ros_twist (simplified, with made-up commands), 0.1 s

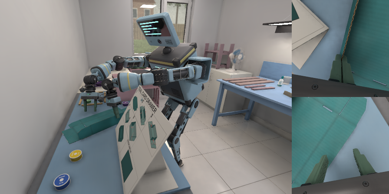R 731 -120 52, 25 33 -91, 78 -63 -2, 56. L 630 81 58, -3 31 -95, 7 -95 -31, 0. Base. Camera 978 799 509, -58 -72 -38, -78 63 1

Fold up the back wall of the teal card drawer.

right_twist: {linear: {x: -0.045, y: 0.024, z: 0.027}, angular: {x: -0.16, y: 0.16, z: 0.09}}
right_gripper: {position: 0.060}
left_twist: {linear: {x: -0.058, y: 0.019, z: -0.005}, angular: {x: 0.30, y: 0.03, z: -0.59}}
left_gripper: {position: 0.000}
cmd_vel: {linear: {x: 0.000, y: 0.000}, angular: {z: 0.00}}
